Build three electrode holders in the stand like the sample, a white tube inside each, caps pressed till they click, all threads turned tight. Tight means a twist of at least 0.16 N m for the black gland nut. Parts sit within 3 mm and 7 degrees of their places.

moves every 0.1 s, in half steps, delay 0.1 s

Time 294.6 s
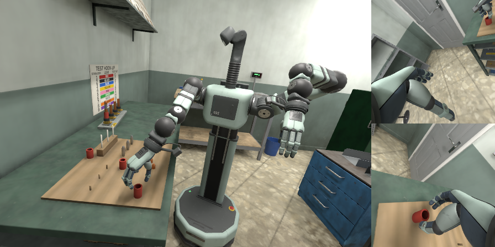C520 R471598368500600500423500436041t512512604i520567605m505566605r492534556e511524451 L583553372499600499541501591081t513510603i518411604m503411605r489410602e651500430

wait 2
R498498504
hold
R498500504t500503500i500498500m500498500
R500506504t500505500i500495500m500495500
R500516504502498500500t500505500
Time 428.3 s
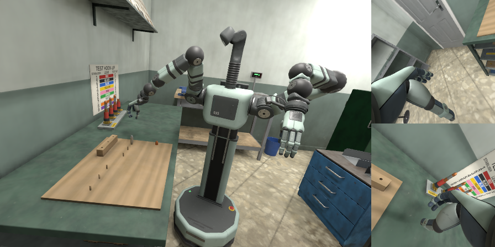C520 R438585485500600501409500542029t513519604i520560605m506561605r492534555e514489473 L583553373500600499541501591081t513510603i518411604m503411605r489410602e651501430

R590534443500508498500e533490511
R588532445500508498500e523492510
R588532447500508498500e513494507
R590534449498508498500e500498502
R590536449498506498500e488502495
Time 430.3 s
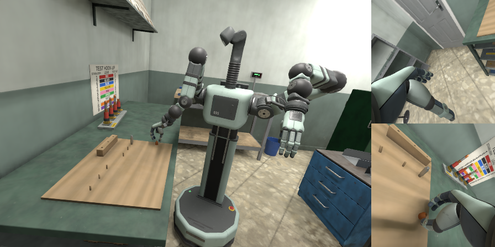C520 R471604465500600501414500550027t513520604i520559605m506559605r492534555e513491471 L583553373499600499541501591081t513510603i518411604m503411605r489410602e651501430

R502520504i500496500m500496500e473514488
R500524502t500504500i500496500m500496500e475518486
R498522502t500504500i500496500m500496500e485518485
R500514504t500504500i500495500m500496500
R500506504t500504500i500495500m500496500
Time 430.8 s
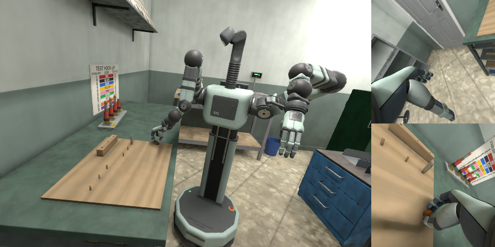C520 R471608465501600500414500550014t513526605i520552605m506553605r492534555e509495468 L583553372499600499541501591081t513510603i518411604m503411605r489410602e651501430

Rt500504500i500495500m500495500
Rt500505500i500495500m500495500
Rt500502499i500499499m500500499
Rt500507498i499498499m499499499r500500499
Rt501511496i499496498m499497498r500500497
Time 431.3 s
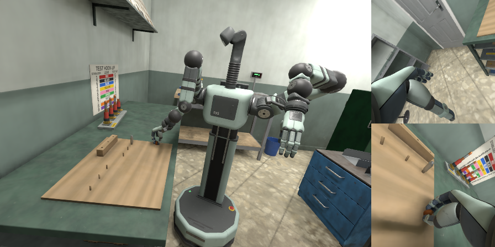C520 R471609465501600500414500550011t513528605i520551605m505551605r492534555e508495467 L583553373499600499541501591081t513510603i518411604m503411605r489410602e651501430

Rt501511496i499495498m499495498
Rt501511497i499493498m500494498
Rr500500498
Rr500500498
Rr500500498
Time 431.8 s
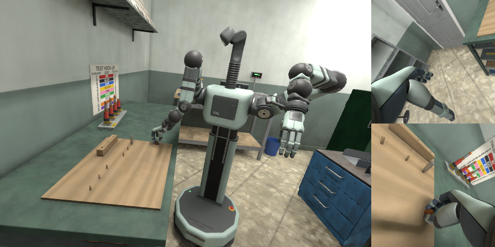C520 R471609465500600500414500550008t513529604i521550605m505550605r492534551e508495467 L583553373499600499541501591081t513510603i518411604m503411605r489410602e651501430

hold
Rr500500498
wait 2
R500492502r500501498
R498484502
R488472501
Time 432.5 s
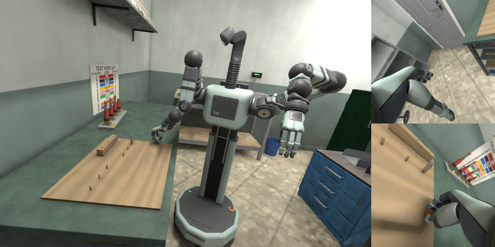C520 R471607465501600501414500550008t513529605i521550605m505550605r492535548e509494468 L583553373499600499541501591081t513510603i518411604m503411605r489410602e651501430

R472462498
R447460492r500501499
R425460486
R412460483
R412460483
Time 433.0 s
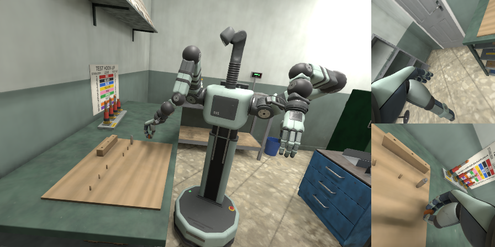C520 R454596461501600501414500550008t513529605i521550605m505550605r492536547e504489475 L583553373499600499541501591081t513510603i518411604m503411605r489410602e651501430

R413462485
R417468487
R437492491
R463514493
R484516497
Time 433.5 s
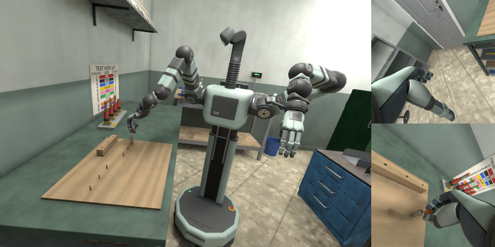C520 R438594458501600501414500551008t513529605i521550605m505550605r492536547e496492475 L583553373499600499541501591081t513510603i518411604m503411605r489410602e651501430

hold
hold
hold
R500498502
hold
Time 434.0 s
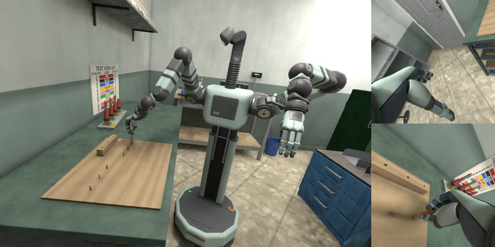C520 R438594458501600500414500550008t513529605i521550605m505550605r492536547e495492474 L583553373499600499541501591081t513510603i518411604m503411605r489410602e651501430

hold
R500500500
hold
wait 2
R502502502498500500500
R504504504
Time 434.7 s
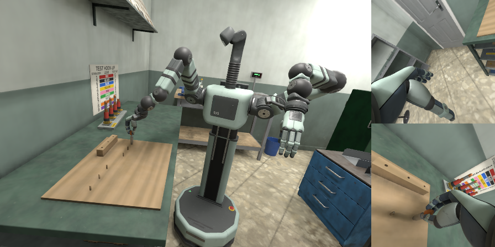C520 R438594458501600500414500550008t513529605i521550605m505550605r492536547e495492474 L583553373499600499541501591081t513510603i518411604m503411605r489410602e651501430

R502506504
R500508502
R500510502
R500510502
R500506502
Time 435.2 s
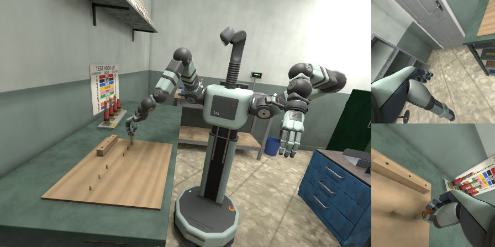C520 R438597458501600500414501550008t513529605i521550605m505550605r492536547e495494473 L583553373499600499541501591081t513510603i518411604m503411605r489410602e651501430

R500502502
hold
hold
hold
R500502502t501508497i498495498m500496498
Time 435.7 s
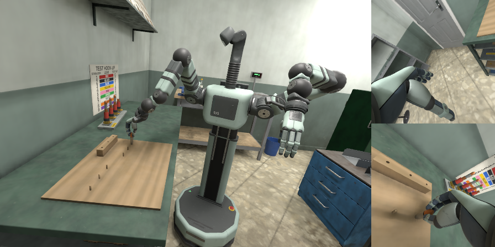C520 R438597458501600500414501550008t513529605i521550605m505550605r492536547e494494473 L583553373499600499541501591081t513510603i518411604m503411605r489410602e651501430

R500504502t500503499i499498499m500499499
Rt500499500i500501500m500501500
hold
Ri500501500m500501500
R500496502t500499500i500501500m500501500
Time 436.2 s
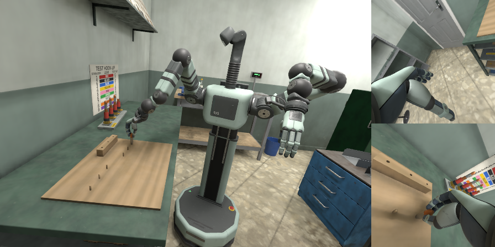C520 R438598458500600500414501550012t513527605i520551605m505552605r492536547e494494473 L583553373499600499541501591081t513510603i518411604m503411605r489410602e651501430

R500488502t500497500i500503500m500503500
R500480502t500492500i500507500m500508500r500499502
R500472504t500491500i500509500m500510500r500498505
R498466504t500490500i500510500m500511500r500498505
R489474511t500489500i500511500m500510500r500499505
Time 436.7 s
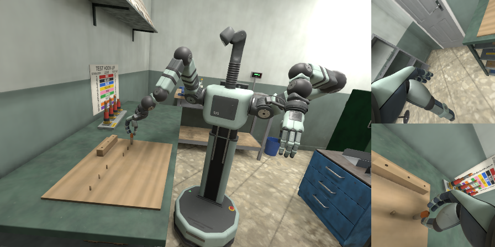C520 R438591458500600500414501550034t513517605i520562605m505564605r492534551e496491476 L583553373499600499541501591081t513510603i518411604m503411605r489410602e651501430

R475486518r500500504
R470496520r500500503
R470502520r500500502
R481504514502500500500
R494506506
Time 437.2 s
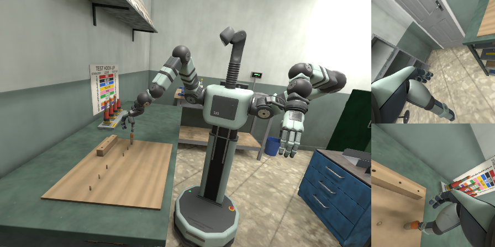C520 R432591462501600500414501551046t513510605i520568605m505569605r492534555e493491478 L583553373500600499541501591081t513510603i518411604m503411605r489410602e651501430

R502506504
R502508502
R500508502
R500510502
R500514502
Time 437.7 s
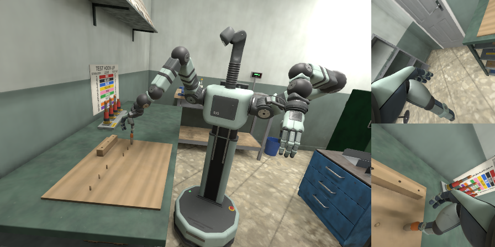C520 R432593462500600500414500551047t512509605i520568605m505569605r492534555e492492477 L583553373499600499541501591081t513510603i518411604m503411605r489410602e651501430

R500518502
R500522502
R500526502t501502500
R500526502t502502500
hold
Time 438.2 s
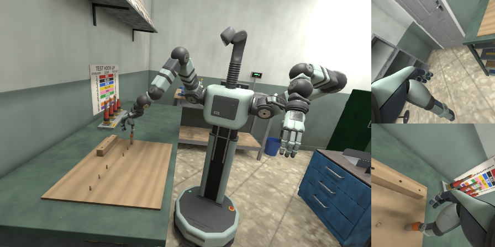C520 R432594462501600499414501551047t511509604i520568605m505569605r492534555e491493476 L583553373499600499541501591081t513510603i518411604m503411605r489410602e650501430

R500518504
R500510504t503502501
R500498504
R502484502t503502501
R516472495500504502500t503501501
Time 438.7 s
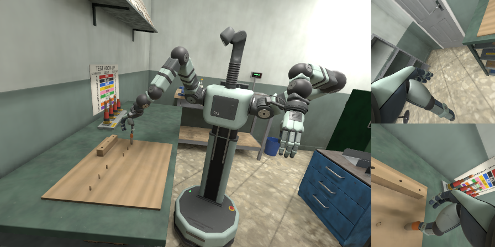C520 R432593462502600500414501551045t513511604i520568605m505569605r492534555e492492477 L582554372500600499541501591081t513510603i518411604m503411605r489410602e650501430

R529468486500510502500t501500500
R533490483500512502500t499499500
R525512486500510502500
R513516493500506500500
Rt499499500
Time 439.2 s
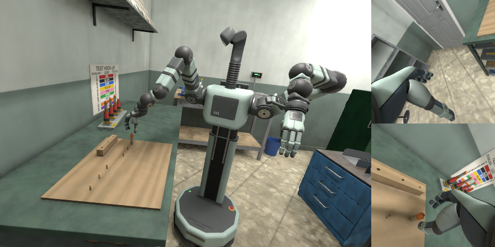C520 R438591458500600500418500557045t513511605i520568605m505569605r492534555e496492475 L583553372499600499541501591081t513510603i518411604m503411605r489410602e651501430

hold
R500500504
Rt500502500i499498500m500498500
R500508502t500505500i499495500m500495500
R498516504
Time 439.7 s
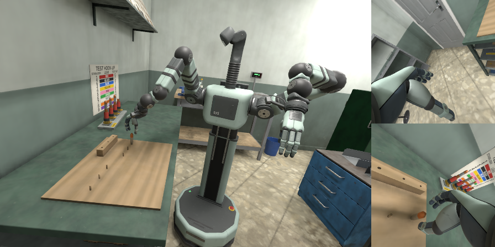C520 R438592458501600500418500557042t513512605i520567605m505567605r492534555e496492475 L583553373499600499541501591081t513510603i518411604m503411605r489410602e651501430

R498524504t500505500i500495500m500495500
R498528504502500500500t500504500i500495500m500495500
R500522502t500504500i500495500m500495500
R500516502t500504500i500495500m500495500
R500508502t500504500i500495500m500495500
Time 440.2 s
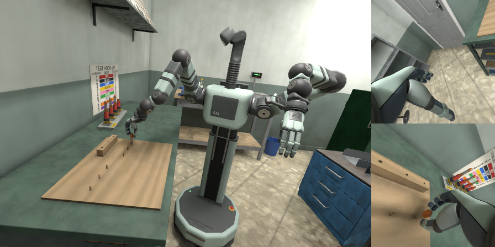C520 R438598458501600501418500557028t513518605i520559605m505559605r492534555e494495472 L583553373499600499541501591081t513510603i518411604m503411605r489410602e651501430

Rt499505500i500495500m500495500
Rt499505500i500495500m500495500
Rt500505500i500495500m500495500
Rt500505500i500495500m500495500
Rt500505500i500495500m500495500
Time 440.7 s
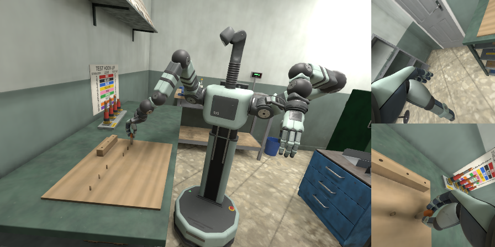C520 R438598458501600501418500557014t513525605i520551606m505551605r492534555e493496472 L583553373499600499541501591081t513510603i518411604m503411605r489410602e651501430

Rt500505500i500494500m500495500
Rt500501500i500499500m500497500
Rt500506498i500498499m500499499
Rt501511497i499496498m500497498r500500498
Rt501514495i499494497m500496497
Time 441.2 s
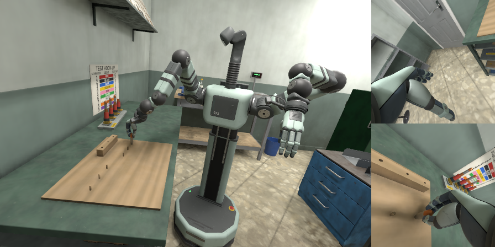C520 R438598458501600501418500557010t513527605i520549606m505549605r492534555e493496472 L583553373499600499541501591081t513510603i518411604m503411605r489410602e651501430

Rt501512496m500495497r500500497
Rt501512496i499493497m500494497
Ri498493498r500500498
Rr500500498
hold
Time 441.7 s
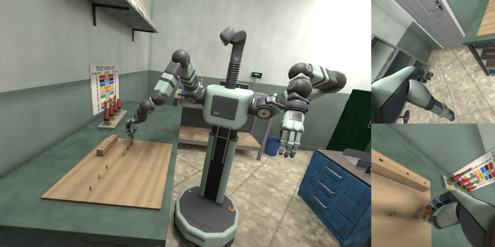C520 R438598458501600501418500557008t513528604i520549605m506549605r492534551e493496472 L583553373499600499541501591081t513510603i518411604m503411605r489410602e651501430

Rm499494498r500500498
hold
R500496502r500500498
R500490502
R500482502
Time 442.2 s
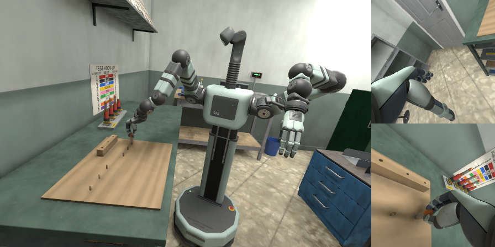C520 R438597458501600501418500557008t513528604i520549606m505549605r492534549e494495472 L583553373499600499541501591081t513510603i518411604m503411605r489410602e651501430

R500476504r500501499
R502472504
R502468502
R493464517
R479460540r500501499
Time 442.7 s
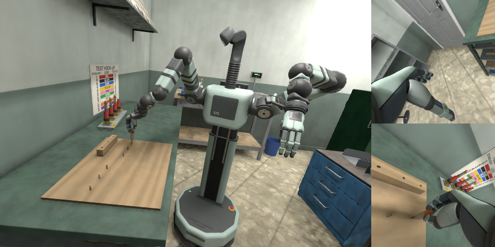C520 R438590459501600501418500557008t513528604i520549606m505549605r492535548e496491476 L583553373499600499541501591081t513510603i518411604m503411605r489410602e651501430

R467464565498502500500
R459470586
R454476596500502500500
R450478598
R450478596500502502500i499491497m500496498
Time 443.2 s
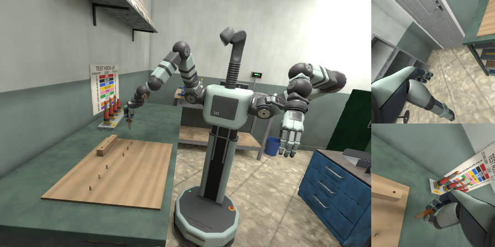C520 R427582481501600500419500559007t512528604i520550606m505547604r492536547e491484489 L583553373499600499541501591081t513510603i518411604m503411605r489410602e651501430

R453478594
R454476596500502500500
R452476598
R452476598500502500500e479496544
R454478596t503511497m500498499e488500521
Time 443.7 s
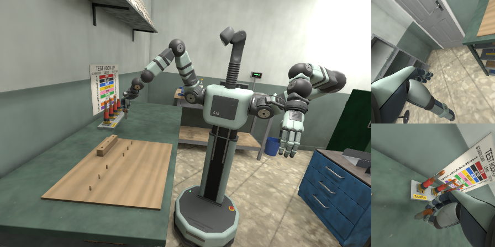C520 R413576508501600500420501560007t512528604i521549606m505546604r492536547e485481503 L583553373499600499541501591081t513510603i518411604m503411605r489410602e651501430

R454478596500502502500e490504499
R453476594e486510495
R453474594500502500500e478512502
R454474596500502500500e469514517
R454476598e464516521
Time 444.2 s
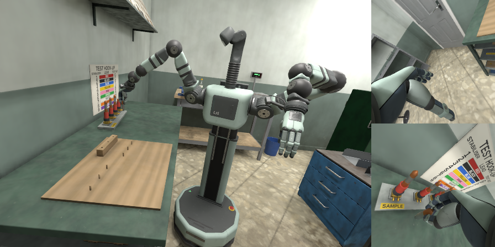C520 R401571530501600500421501561007t512528604i521550606m505547604r492536547e480483505 L583553373500600499541501591081t513510603i518411604m503411605r489410602e651501430

R454478598500502502500t503511496i497490496e460520527
R454476596e459522535
R454476596500502500500e457526538
R454476596500502500500e458528546
R454476596500504502500e460532553
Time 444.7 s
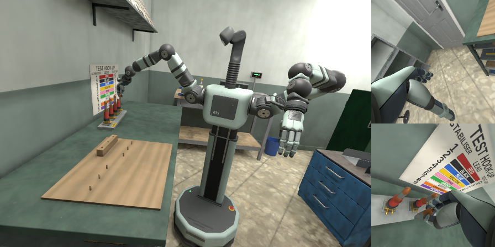C520 R387565558501600500422501563007t513528604i520550606m505546604r492536547e469489515 L582553373500600499541501591081t513510603i518411604m503411605r489410602e651501430

R455476594e460538553
R455476594e461542559
R455476594500502500500
R455478594
R464490579
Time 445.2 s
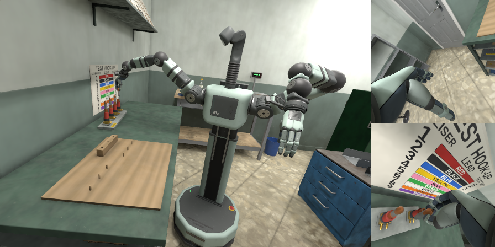C520 R374560582501600499423501564007t513528604i520550606m505546604r492536547e460501534 L582553373500600499541501591081t513510603i518411604m503411605r489410602e650501430

R474506556
R486510529
hold
hold
hold
